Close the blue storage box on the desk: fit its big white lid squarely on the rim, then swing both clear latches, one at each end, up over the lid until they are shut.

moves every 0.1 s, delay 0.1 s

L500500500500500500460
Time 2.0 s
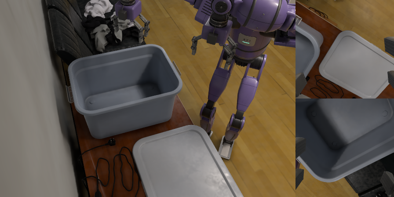C548 R477692519500600500411500545128e499659595 L560681464500600500589500455128e641633445

L501503499501498501460
L501508498504494503460
L503518495508488507500
L505528492513481511500
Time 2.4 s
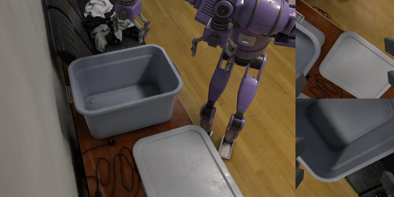C548 R477692519500600500411500545128e499659595 L560685463494600506593507465123e645637442

L507535490517476514460
L508538489519472515460e554532480
L508540489521470515460e557533485
L508540489522470515460
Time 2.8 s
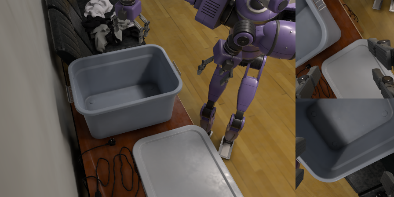C548 R477691519500600500411500545128e499659595 L563702459466591525594532510082e667651433

L509540489522471514463
L509539489522471514500
L510538489523470513500
L510538488523471513500e544528507
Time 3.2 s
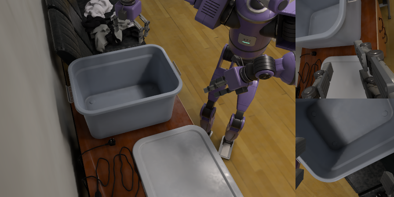C548 R477692519500600500411500545128e499659595 L567719454436571530570537561045e690666432

Re500500500 L510537488523472514500e538526509
L511537488524472514500
L512535488524472514500
L514538488525472513500
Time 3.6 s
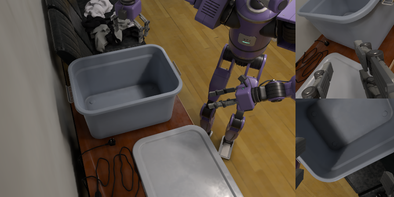C548 R477692519500600500411500545128e499659595 L572735449413545519530518594045e705679436

L514536487524473514500
L515535488524474514500e521550513
L516535488524474514500e516549515
L516534488524475515500e513551517
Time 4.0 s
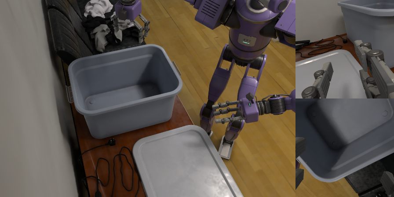C548 R477691519500600500411500545128e499659595 L578751443403523494489482598045e714700442

L517535488525475517500e509552519
L518536488525475518500
L519535488524476519500
L520536489523476520500
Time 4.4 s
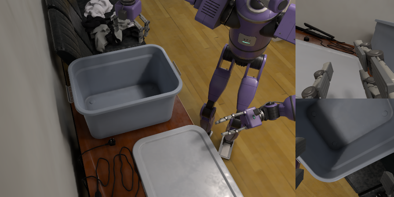C548 R477692519500600500411500545128e499659595 L586766437407506463467442574045e717722451

L520535489523476521500e495551528
L520535489522476522500e491548529
L520536489521476522500e488548532
L520538489521476523500e485547534
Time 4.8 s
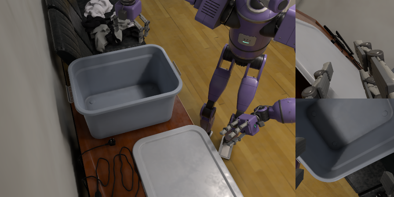C548 R477692519500600500411500545128e499659595 L596782432427496432472411536045e714744465

L517539489520477522500e481543534
L512538490518478520500e476538532
L507533491514482516500e477530525
L504524494510488511500e483519516
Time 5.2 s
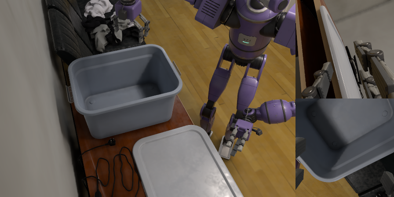C548 R477692519500600500411500545128e499659595 L602798428453498412495400505045e706760478

L501513496505494506500
L500505499502498502500
hold
hold
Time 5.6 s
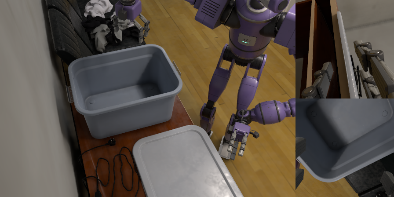C548 R477691519500600500411500545128e499659595 L603802427458500409501400500045e703762480

hold
L493500497
L486499494
L476499491
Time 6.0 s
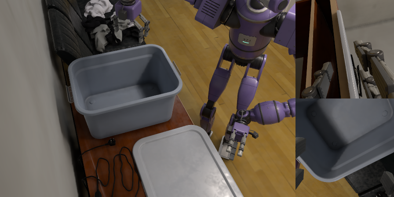C548 R477691519500600500411500545128e499659595 L600801426458500409500400500045e701763480

L467499489
L468499489
L473500491
L480500494
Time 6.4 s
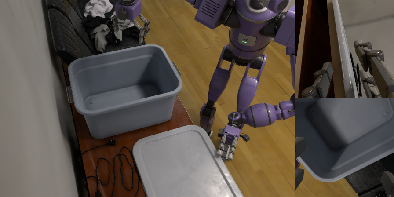C548 R477692519500600500411500545128e499659595 L586801421458500409500400500045e689766478

L486500496
L493500498
hold
L500500500
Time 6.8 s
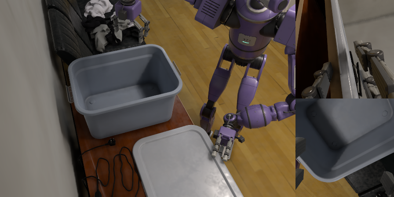C548 R477691519500600500411500545128e499659595 L583801420458500409500400500045e686767478

hold
L500500500500500500460
L500500500500500500460
L500500500500500500460
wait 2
L500500500500500500467
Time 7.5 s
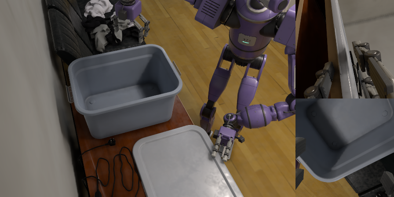C548 R477692519500600500411500545128e499659595 L582801420458500409500400500024e686767478

hold
hold
hold
hold
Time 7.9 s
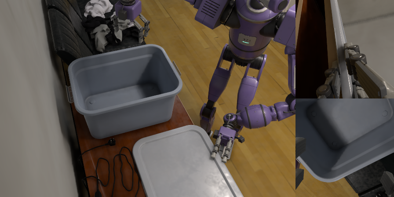C548 R477692519500600500411500545128e499659595 L582801420458499409501400501013e685767478

L500495500
L500487500501500501500e504497495
L500475499500500504500e506495492
L500463499499499506500e507494493
